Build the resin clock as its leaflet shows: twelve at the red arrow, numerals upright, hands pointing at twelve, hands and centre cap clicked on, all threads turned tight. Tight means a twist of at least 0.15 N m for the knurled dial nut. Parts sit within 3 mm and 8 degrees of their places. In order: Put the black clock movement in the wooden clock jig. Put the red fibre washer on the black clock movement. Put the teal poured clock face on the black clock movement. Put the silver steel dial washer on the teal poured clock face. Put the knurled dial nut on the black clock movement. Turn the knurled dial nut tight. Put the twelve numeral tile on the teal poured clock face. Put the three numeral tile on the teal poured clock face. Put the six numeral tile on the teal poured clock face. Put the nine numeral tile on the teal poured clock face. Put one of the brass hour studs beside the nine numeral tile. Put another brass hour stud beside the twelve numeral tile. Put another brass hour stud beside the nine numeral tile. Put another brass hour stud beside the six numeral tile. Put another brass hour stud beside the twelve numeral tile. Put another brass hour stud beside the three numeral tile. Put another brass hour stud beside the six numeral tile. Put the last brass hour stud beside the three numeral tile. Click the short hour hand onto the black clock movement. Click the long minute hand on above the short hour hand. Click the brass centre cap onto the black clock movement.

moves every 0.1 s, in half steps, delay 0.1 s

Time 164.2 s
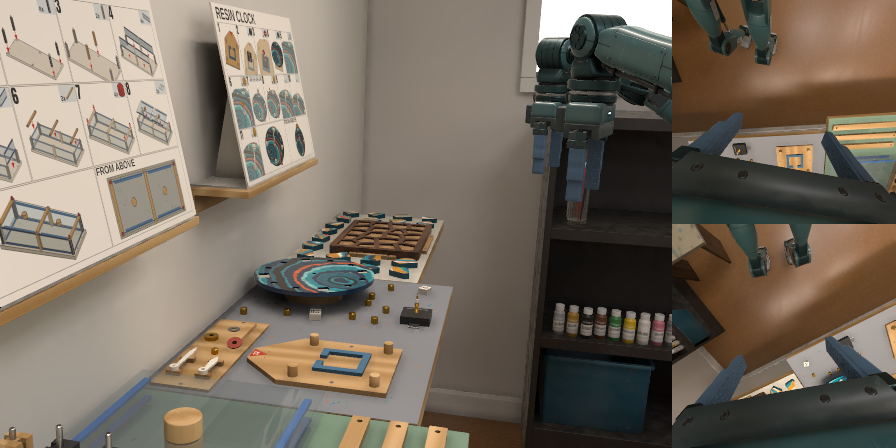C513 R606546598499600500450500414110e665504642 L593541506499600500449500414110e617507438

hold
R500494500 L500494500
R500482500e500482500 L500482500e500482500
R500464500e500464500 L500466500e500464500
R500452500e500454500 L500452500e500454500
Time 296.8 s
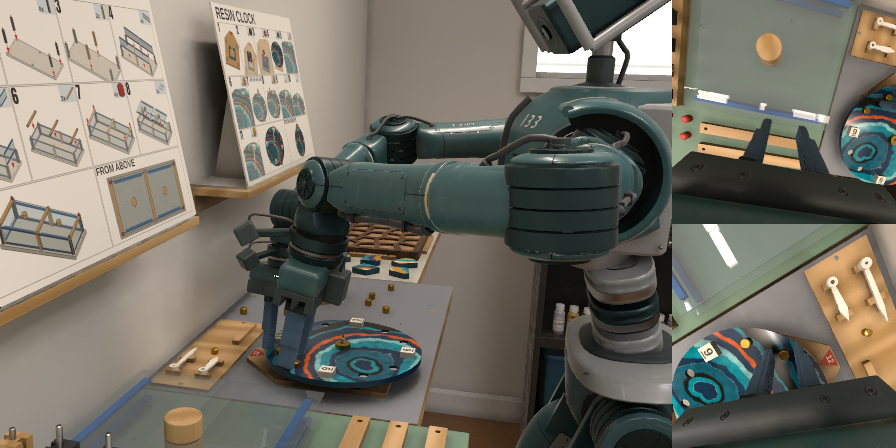C513 R482605511490598483412499548027e529532579 L490583453479598505525500597035e548523391

R544490569497468501500
R558496591496456500500
R563496603496452500500
R569498608496450500500
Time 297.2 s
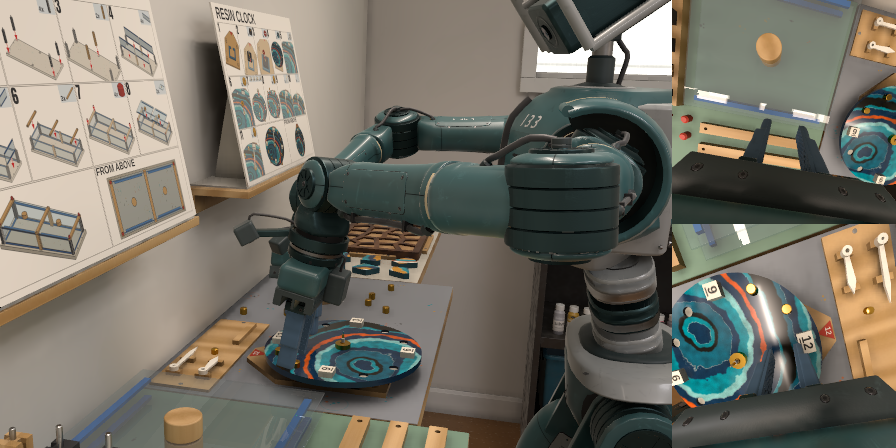C513 R492603526494597478403499525027e533530596 L490583453479598505525500597035e548523391

R571498609496448500500
R571498609496448498500
R571498609495450497500e570496593
R570498611495450497500
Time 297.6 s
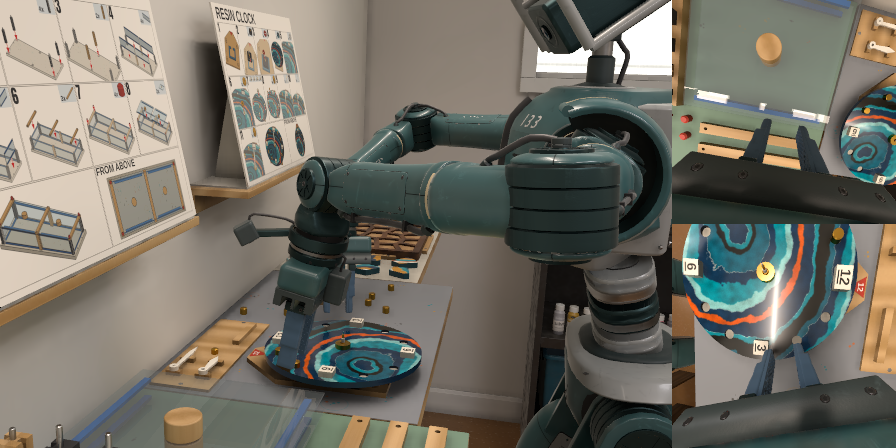C513 R507603549502597475401499488027e545529620 L490583453479598505525500597035e548523391

R570500611496448498500
R572500612497448496500
R568502605496448496500
R555518587496448496500
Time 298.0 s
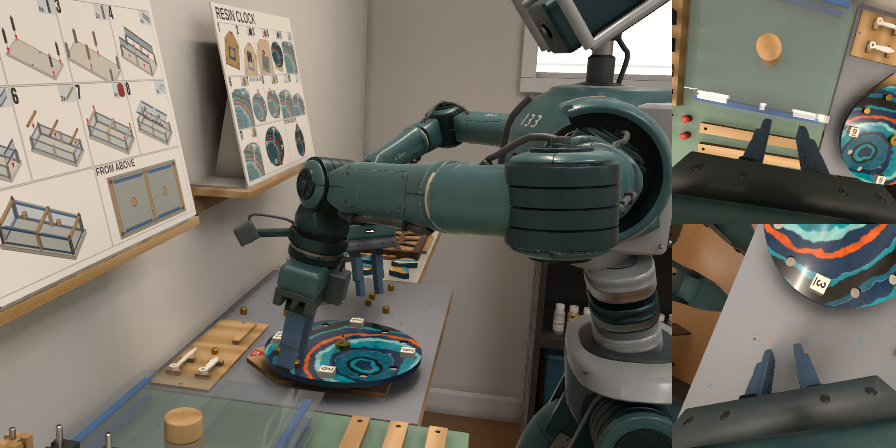C513 R522602572512596475412499453027e563529637 L490583453479598505525500597035e548523391

R541534562497452496500
R523538536499464497500e505506503
R509532513499478497500e493504496
R501518503501490498500e491504496
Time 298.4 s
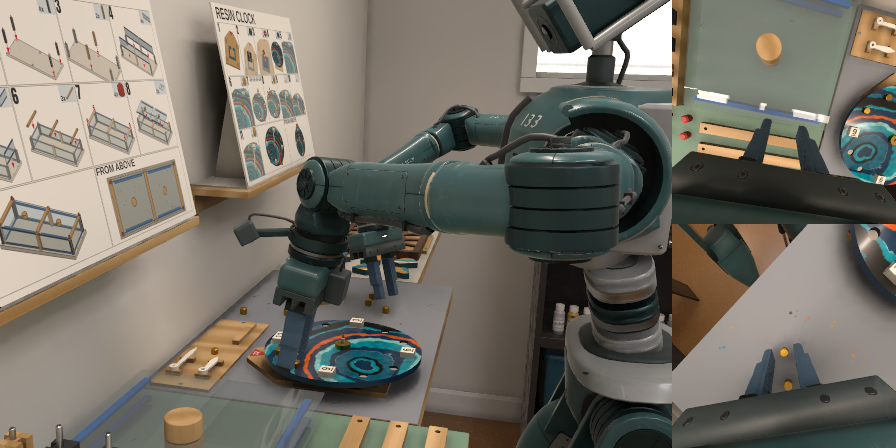C513 R529609583522595478431499428027e571531642 L490583453479598505525500597035e548523391

R500506500501496498500
hold
hold
R500508500
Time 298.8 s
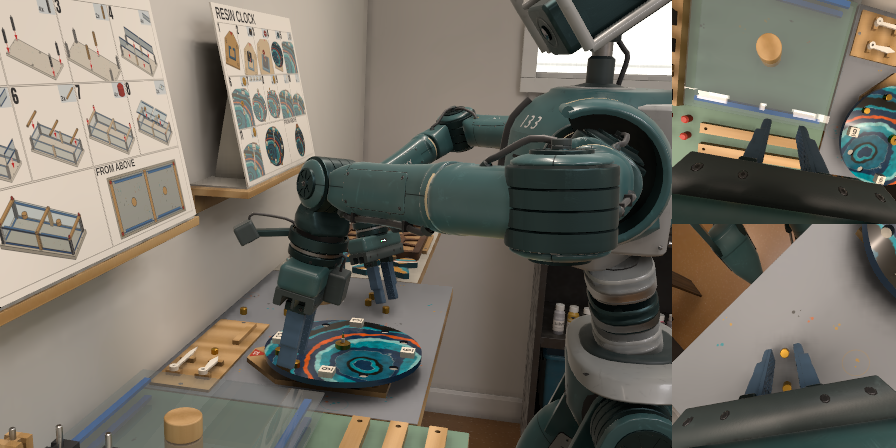C513 R529610583523595478432500427027e570531642 L490583453479598505525500597035e548523391

R503516499501502503500
R503520499
R502518501
R499512502
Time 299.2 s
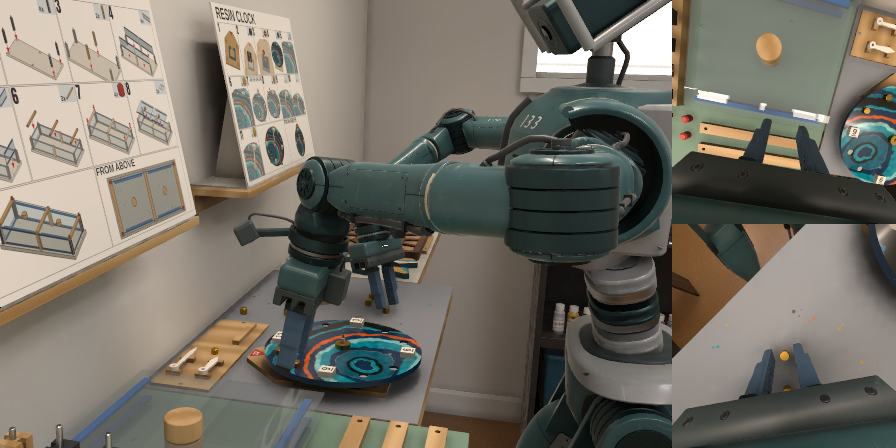C513 R530613583522595479431499427027e570532642 L490583453479598505525500597035e548523391

hold
hold
R500500500500500500473
hold
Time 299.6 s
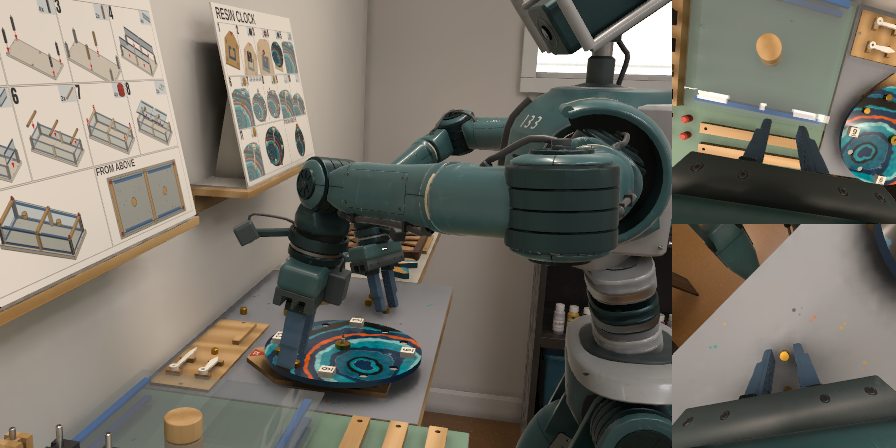C513 R530614584522595479431499427026e570533641 L490583453479598505525500597035e548523391

hold
hold
hold
hold
R500486500500504500500
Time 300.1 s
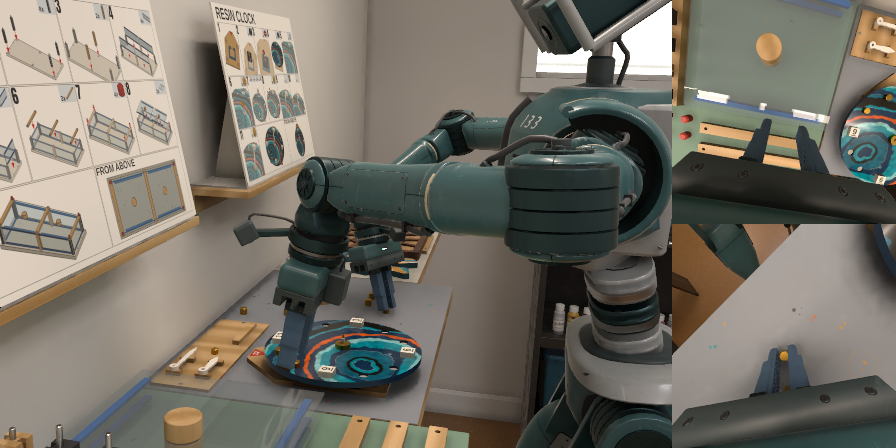C513 R530614584522595479431499427012e570533641 L490583453479598505525500597035e548523391

R500468496500508500500
R498444477500516500500
R493432452500524500500
R485452412501530498500
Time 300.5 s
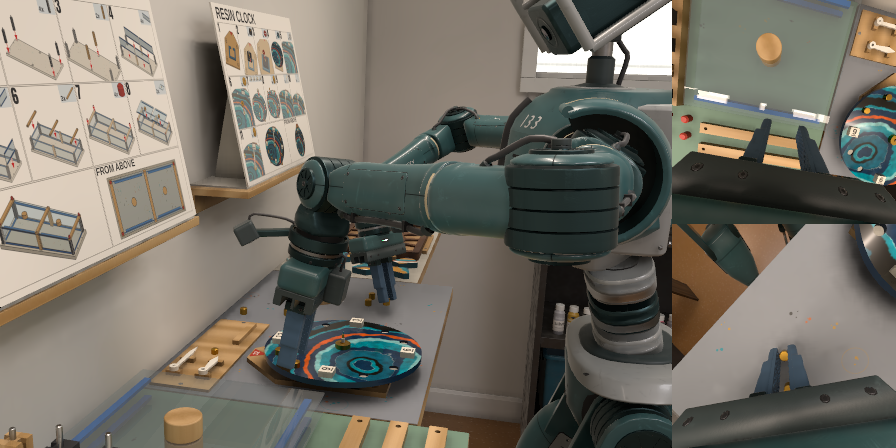C513 R529608582520595477427499432012e571531642 L490583453479598505525500597035e548523391

R481480381501530498500e428490456
R480496365498530499500
R478498364499530502500
R480500365499530502500
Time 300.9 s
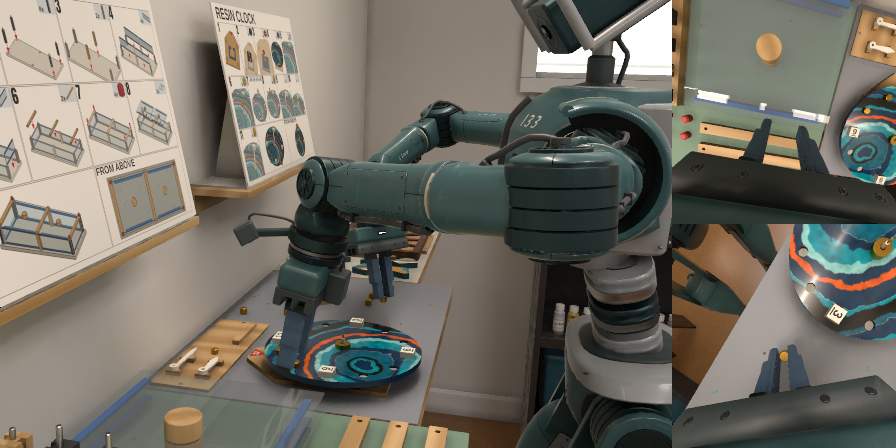C513 R525601556515595473412500452012e553529630 L490583453479598505525500597035e548523391

R478500364499532502500
R478502364498532499500e430502403
R478500364498530499500
R475500365499530502500
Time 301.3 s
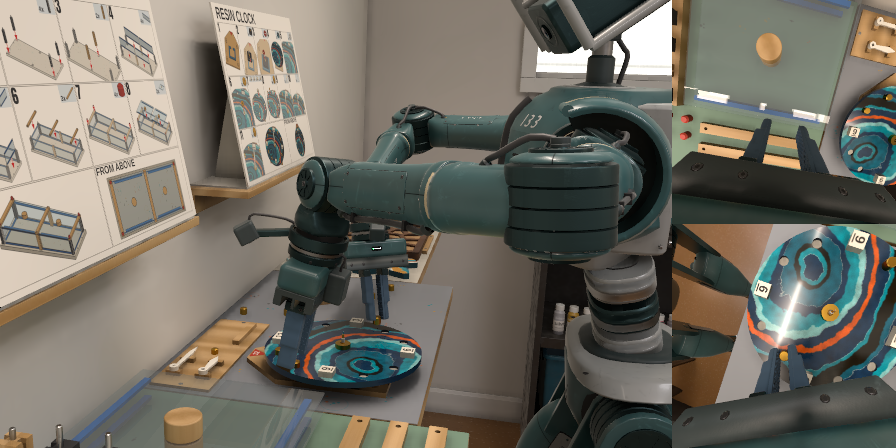C513 R521601527509595470404500472012e538530609 L490583453479598505525501597035e548523391

R477500366499530502500
R478500378499528502500
R483502394499524502500
R487510431499516502500
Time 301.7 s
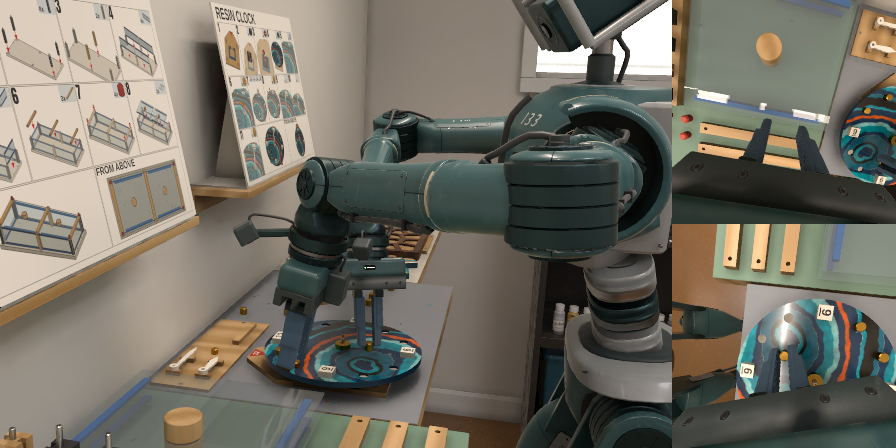C513 R517601502503595469400500490012e531531591 L490583453479598505525501597035e548523391

R491516464499510502500
R495514488
hold
hold
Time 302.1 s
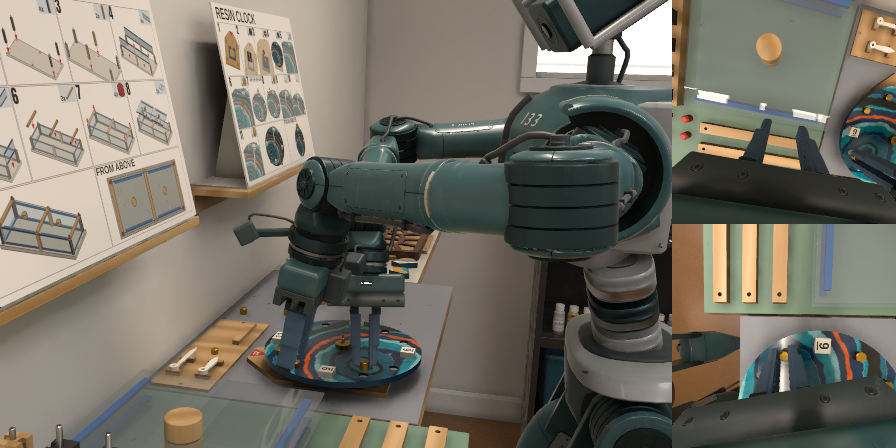C513 R515604492500595469400499499012e530533581 L490583453479598505525500597035e548523391

hold
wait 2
R500504500
R500508500
R500510500
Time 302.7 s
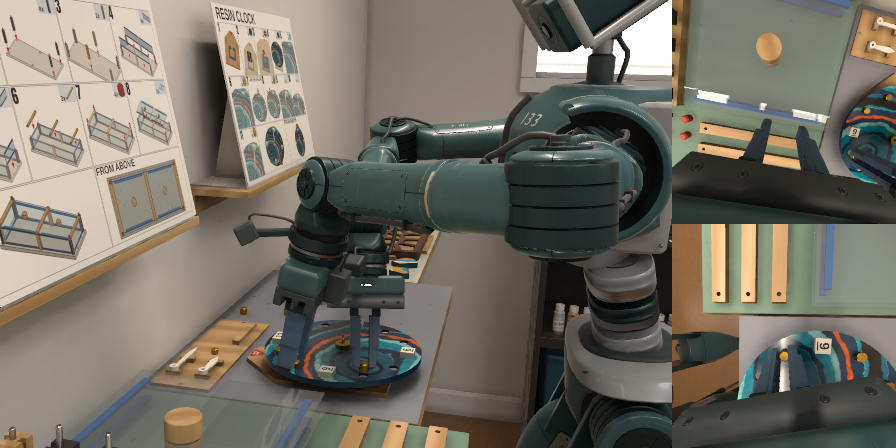C513 R515604492500595469400499499012e530533581 L490583453479598505525500597035e548523391

R499510502
R500512500
R500510500
hold
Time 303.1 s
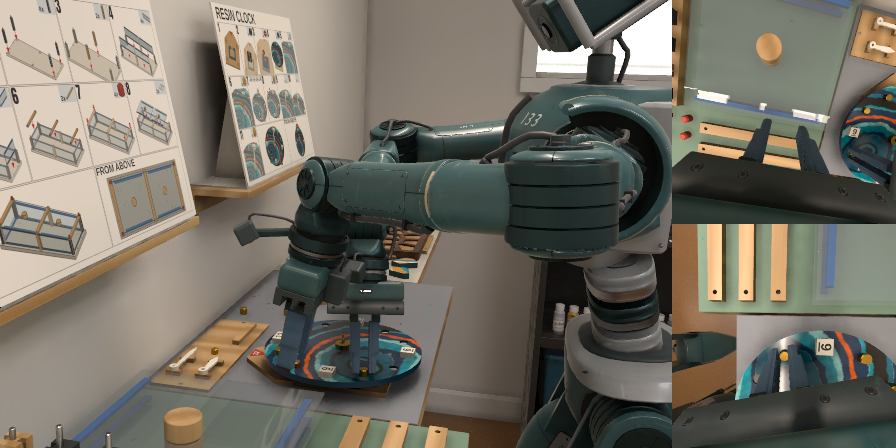C513 R515606492500595469400499499012e530535581 L490583453479598505525500597035e548523391

R500502500502500501500
hold
hold
R500504500500500500512
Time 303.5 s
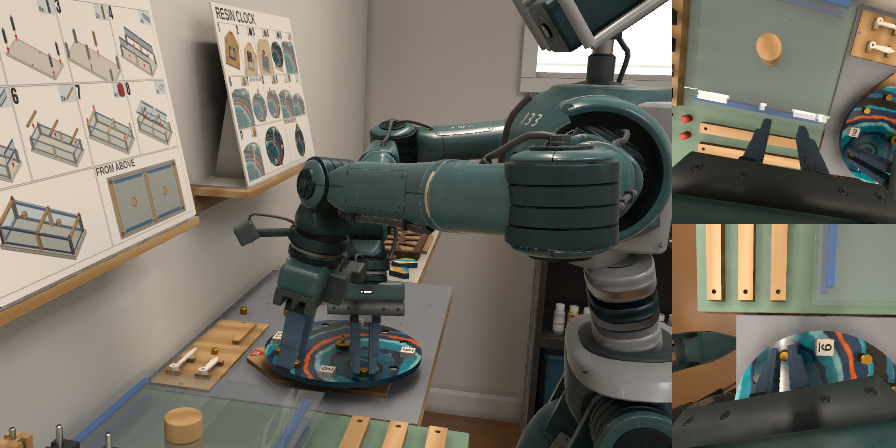C513 R515606492499595469400499499012e530534581 L490583453479598505525500597035e548523391

hold
hold
hold
R501494503500500500503
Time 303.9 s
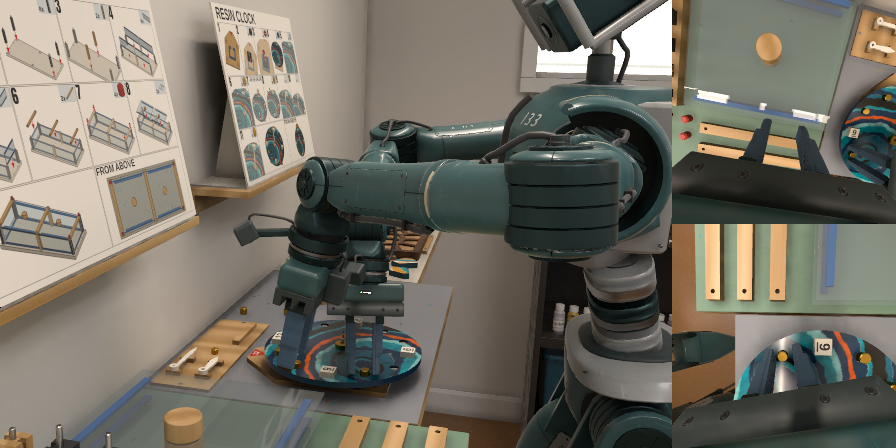C513 R515607493499595469400499499024e530535581 L490583453479598505525500597035e548523391

R502484510
R503480535500496500500
R505488572503490499500
R506496606503484499500e517482591
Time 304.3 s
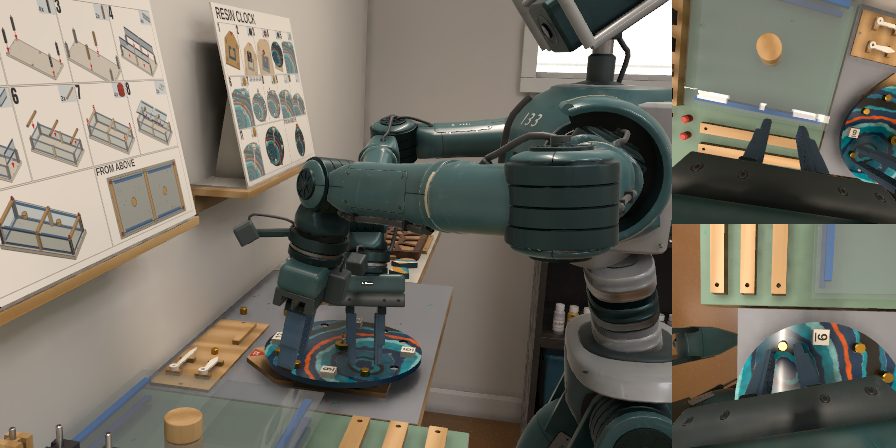C513 R515604498500595469400499497027e530533584 L490583453479598505525500597035e548523391

R508500624503482499500
R509500634504480500500
R512500638504480500500
R512500638504480500500
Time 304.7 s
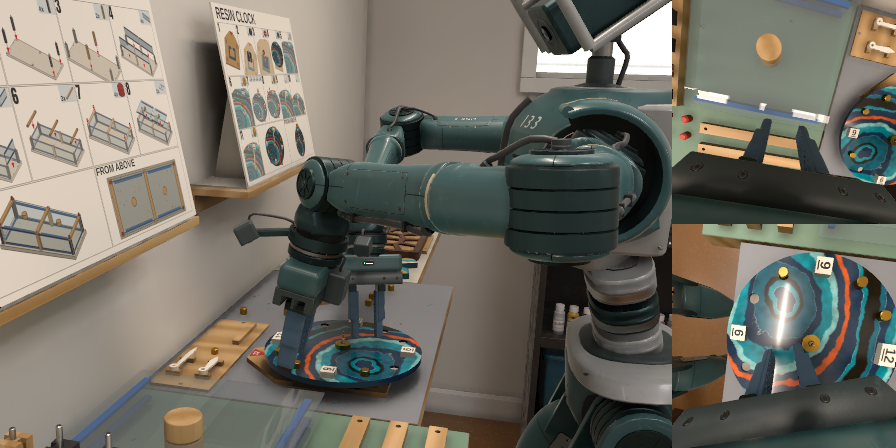C513 R518604528504596473402499482027e539529611 L490583453479598505525500597035e548523391

R510500639504480500500
R509500636504480500500e568488587
R510500637504482500500e575484578
R510500637506482501500
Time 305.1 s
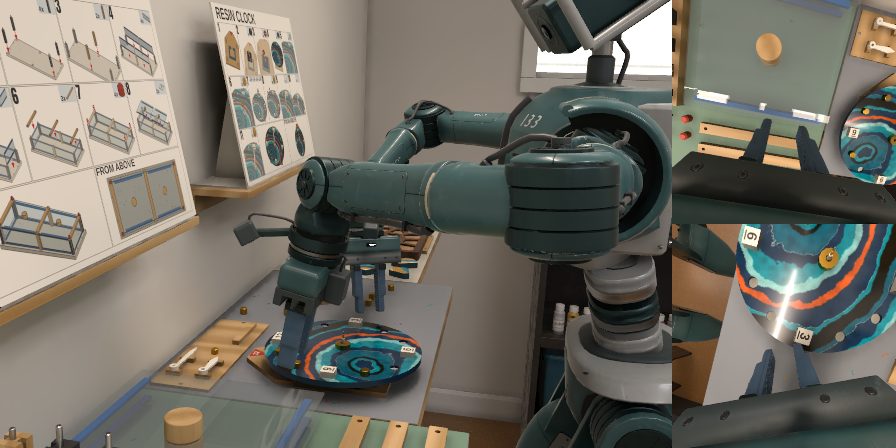C513 R519604553506597476405499469027e550528627 L490583453479598505525500597035e548523391

R510502637506480501500
R509500636504480500500
R508500638504480500500
R508506629504482500500e569498536
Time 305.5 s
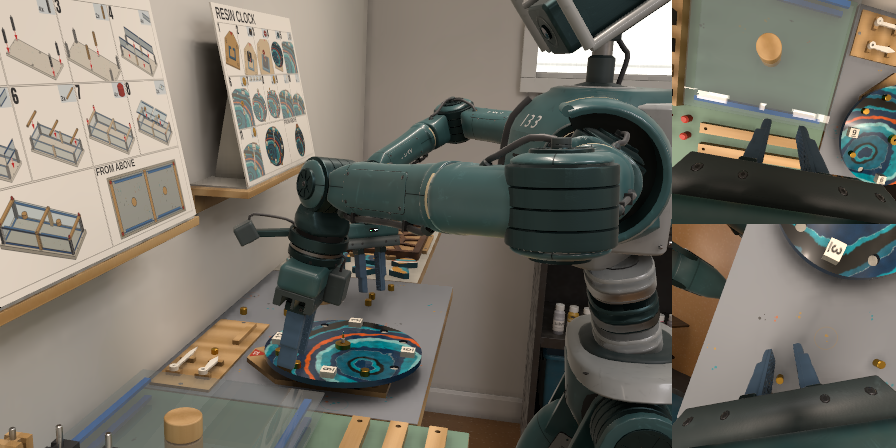C513 R522604586509598480411499455027e572527643 L490583453479598505525500597035e548523391

R507516613504484502500e553498524 Le499494502
R505526580504488502500
R502532541
R501526512
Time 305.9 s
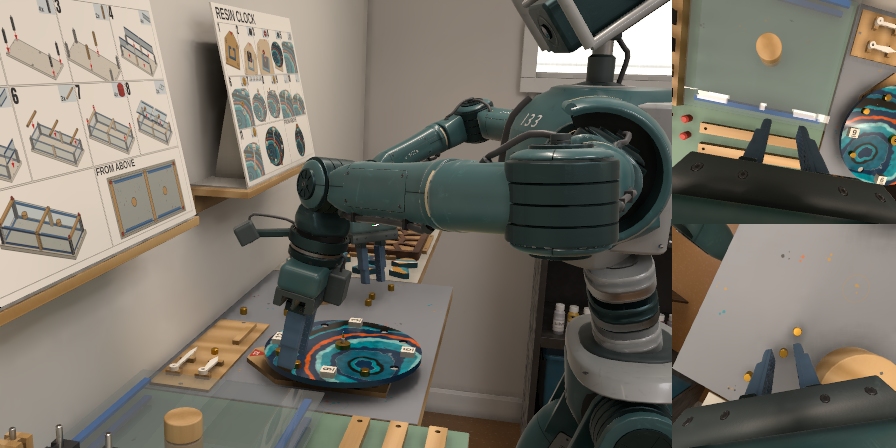C513 R523608604510598483415499447027e580527646 L490583453479598505525500597035e548522391

R499514502
hold
hold
R501508498
R501516498
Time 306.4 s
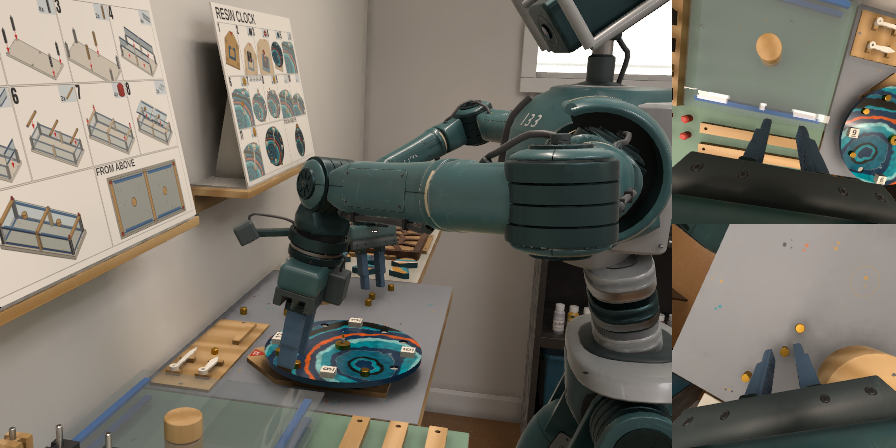C513 R523610604510598483415499448027e580528646 L490583453479598505525500597035e548522391

R502522501
R500520500
R500512500
hold
